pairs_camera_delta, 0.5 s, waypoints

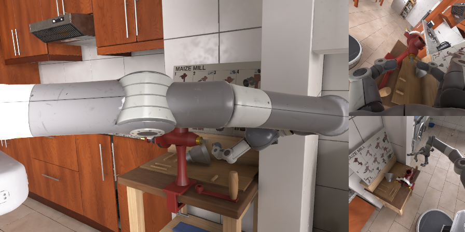R 122 62 711, -76 22 61, 28 -74 61, 44, tips 0 -35 158, 30 119 162, 0 33 160, -30 124 158. Base. Camera 389, -4 -98 -18

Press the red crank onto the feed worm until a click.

position x=+0 y=+0 z=+0 rotation rx=+0.0 ry=-0.1 rz=+0.0 grip=+57 thumb thumb_x=+0 thumb_y=-38 thumb_z=+20 index index_x=+0 index_y=-17 index_z=+11 middle middle_x=+0 middle_y=+37 middle_z=+19 ring ring_x=+0 ring_y=-22 ring_z=+15 | base forward=+0 left=+0 turn_left=+0.0
